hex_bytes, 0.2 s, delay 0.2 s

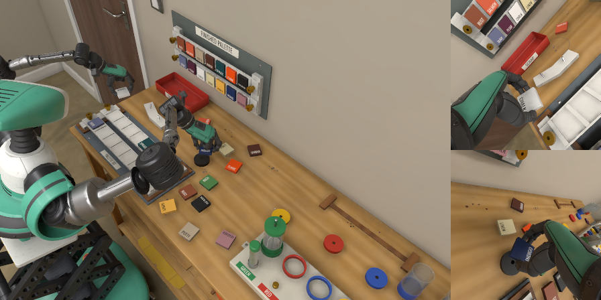R -77 972 919, -1 100 -1, 99 0 -10, 42, tips 15 19 124, 23 75 125, 6 75 125, -10 43 56, -22 42 51. L -428 930 1198, 0 100 -1, -89 0 -46, 42, tips 15 -18 124, 24 -75 125, 6 -75 125, -10 -43 56, -22 -42 51. Base. Camera 1042, -1 73 68, 100 1 0

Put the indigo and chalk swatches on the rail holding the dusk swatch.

8057FD80B804810800BA08008008008008008008008008008008008008008008007FC7FC803800800800B948008008008008008008008008008008008008008008006D373880A
